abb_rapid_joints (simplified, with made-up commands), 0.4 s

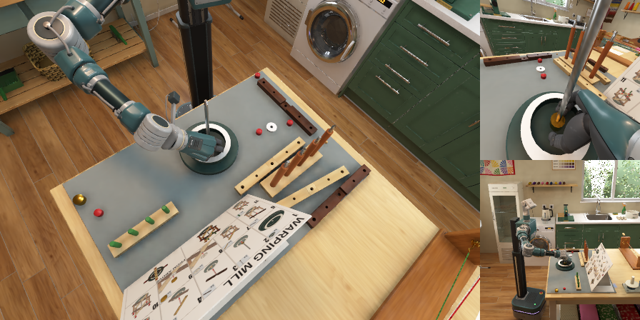R joints 76 57 -90 85 124 -56 -33, 527 -171 46, -34 25 -91, 60 80 0, 40, tips 15 19 124, 23 74 125, 6 74 125, -10 40 66, -21 39 59. Torso joints 719. Base. Camera 882 -275 726, -35 24 -91, 40 91 9
MoveAbsJ [76.1,57.0,-90.3,85.2,124.4,-56.0,-32.7], v10, fine, tool0;
g_MoveTo 40.0;
Set_thumb [15.5,19.4,124.2];
Set_index [23.4,74.3,125.1];
Set_middle [6.0,74.4,125.3];
Set_ring [-10.1,39.8,65.6];
Set_little [-21.4,39.2,59.2];
Set_torso [719.1];
Set_base [0.0,0.0,0.0];

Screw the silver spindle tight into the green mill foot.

MoveAbsJ [78.5,36.7,-90.8,58.9,127.0,-92.7,-71.7], v300, fine, tool0;
g_MoveTo 40.5;
Set_middle [6.2,75.8,125.2];
Set_ring [-10.2,39.9,65.8];
Set_little [-21.2,39.3,58.4];
Set_base [-0.1,0.0,0.0];
